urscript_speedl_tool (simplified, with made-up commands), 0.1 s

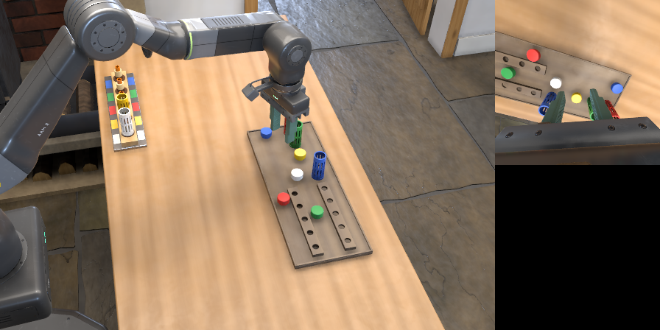R 82 923 1028, 0 100 0, -59 0 81, 41. Base. Camera 1040, 0 71 71, 100 0 0

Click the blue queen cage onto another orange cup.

speedl(in_tool([-0.110, -0.179, 0.030, 0.00, 0.00, 0.00]), a=5)
rq_move(160)
set_base([0.000, 0.000, 0.00])
